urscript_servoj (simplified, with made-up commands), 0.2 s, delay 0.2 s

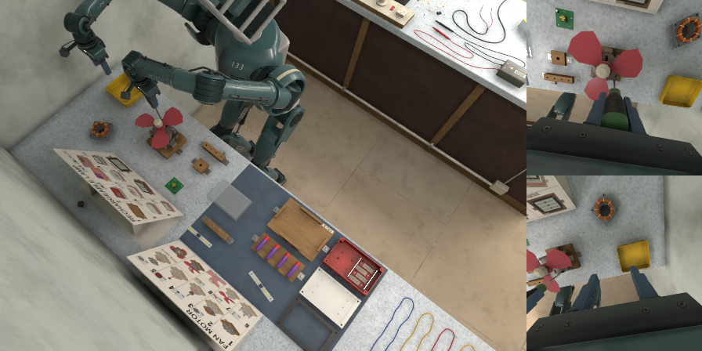R joints 131 53 -119 90 -66 95 22, 471 -323 295, 1 0 -100, 18 -98 0, 56. L joints 127 -9 -114 76 134 -75 78, 402 -114 247, 0 0 -100, 11 -99 0, 29. Torso joints 366. Base. Camera 599 780 1422, -25 -31 -92, -77 64 0
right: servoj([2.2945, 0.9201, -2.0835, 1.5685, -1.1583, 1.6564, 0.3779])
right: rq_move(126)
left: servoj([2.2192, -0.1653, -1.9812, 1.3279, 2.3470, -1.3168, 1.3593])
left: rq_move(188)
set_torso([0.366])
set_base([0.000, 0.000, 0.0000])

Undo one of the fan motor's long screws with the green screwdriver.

right: servoj([2.2929, 0.9190, -2.0837, 1.5665, -1.1582, 1.6560, 0.3768])
left: servoj([2.2406, -0.1730, -2.0098, 1.3377, 2.3750, -1.2938, 1.7746])
left: rq_move(253)
set_base([0.000, 0.000, 0.0001])
